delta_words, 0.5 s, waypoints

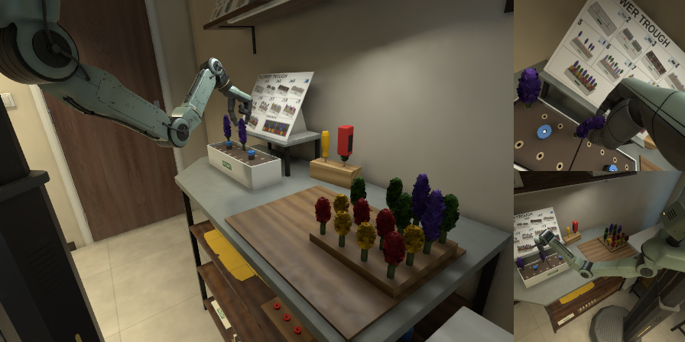R -87 221 1230, 0 100 0, 85 0 52, 19, tips 20 29 149, 21 80 150, 8 54 75, -13 51 67. Base. Camera 446, -3 35 93, 100 8 0

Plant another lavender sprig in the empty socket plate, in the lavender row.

R right 19 up 40 near 25 open 13t499492500i499510500m500499508r500497509 B500500499
